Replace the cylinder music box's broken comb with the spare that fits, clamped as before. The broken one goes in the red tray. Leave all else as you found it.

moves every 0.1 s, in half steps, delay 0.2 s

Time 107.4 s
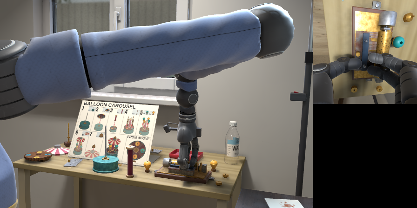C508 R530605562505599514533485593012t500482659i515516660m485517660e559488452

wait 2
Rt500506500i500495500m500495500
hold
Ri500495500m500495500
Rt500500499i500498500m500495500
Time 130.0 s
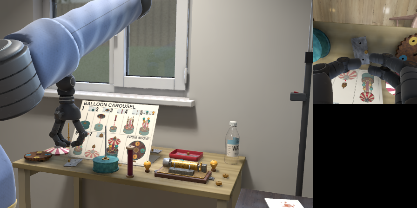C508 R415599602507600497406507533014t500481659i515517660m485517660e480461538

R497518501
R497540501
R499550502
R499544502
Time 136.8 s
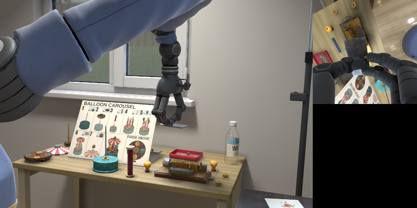C508 R515568564504600504431505428000t500489659i515513662m485504657e541447461

R497576498501484498500e527566513
R497564498501486498500e529568507
R498548499501488498500e523560506
R498532499500492500500e521554502
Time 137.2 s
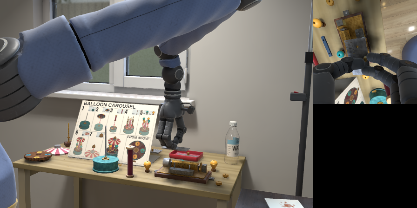C508 R517588564503600504442505419000t500488660i515513662m485504657e547461464

R498514499e514536500
hold
R496496499
hold
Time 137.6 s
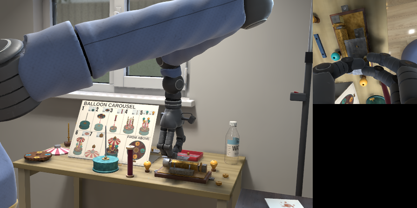C508 R517595564503600504446505416000t500488660i515513662m485503657e551471465

hold
hold
R517496492505498496500
R535498487508498496500
R531508487508500496500
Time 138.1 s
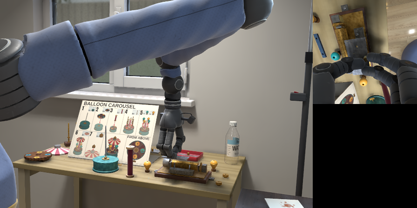C508 R517595564503600504446505416000t500488660i515513662m485503657e551471465

R513518492507500497500
R502512497
Ri500487492m500499499
R497494501
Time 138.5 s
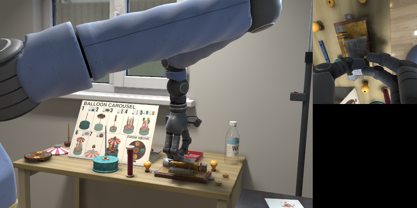C508 R523597562506599509447511416000t500488660i515513662m485503657e554474458

hold
hold
R498500499501500498500
R498506499
R498508499
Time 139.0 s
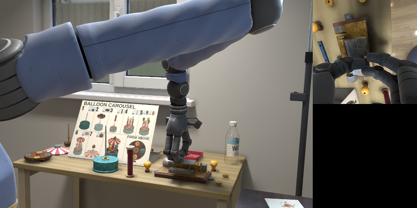C508 R523598562506599510447511416000t500488660i515513662m485503657e554475458

R498506499
R497506498
R497508498
R497508501e499504504
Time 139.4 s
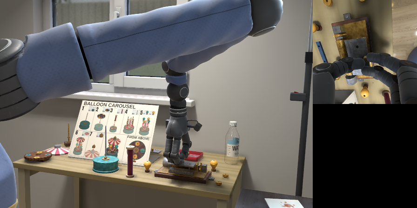C508 R523600561506599510447512416000t500488660i515513662m485503657e555476458

R497506501
R498506499
R498506499
R498504499e507522500
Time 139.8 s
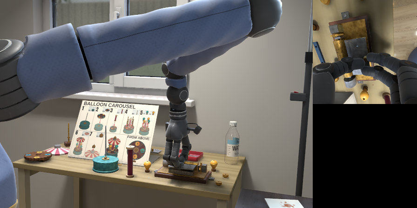C508 R523603562506599510447512416000t500488660i515513662m485503657e554476459

R498500499e507524500
R498498499e504512498
hold
hold
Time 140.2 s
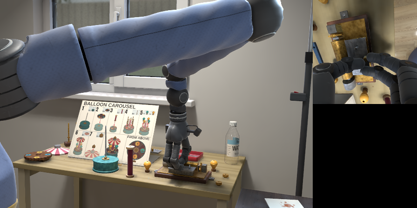C508 R523605561506599510447512416000t500488660i515513662m485503657e555479459

Rt500507496i500488493m500499500
Rt500503498i500495497
Rt500499500i500501500m500501500
Rt500498500i500502500m500502500
Rt500497500i500503500m500504500
Rt500495500i500505500m500505500
Ri500503499m500508501
Rt500497499i500501499m500508502
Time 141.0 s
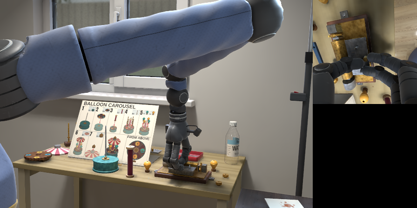C508 R523605561506599510447512416001t500486660i515515662m485506657e555479459

Ri500499499
Rt500500499m500504502
hold
hold
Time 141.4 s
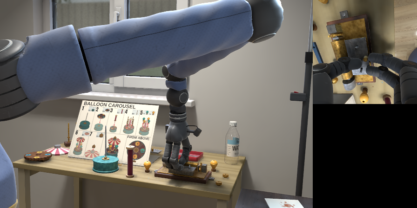C508 R523605561506599510447512416010t500483659i515517661m485513659e555479459

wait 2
R498476499500504500500t500499500i500501499m500502500
R497456501500512500500
R499456504497530501500
R505466511496548502500
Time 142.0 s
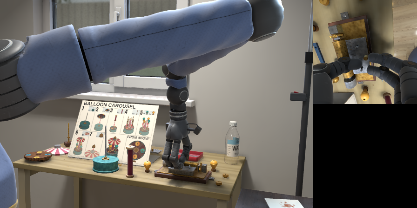C508 R523603561506599510446512416010t500483658i515516660m485515660e555479459

R510474521495562504500e489492531
R516478530497568505500e485496540
R519484532497570505500e486506542
R521488533498572503500e489512538
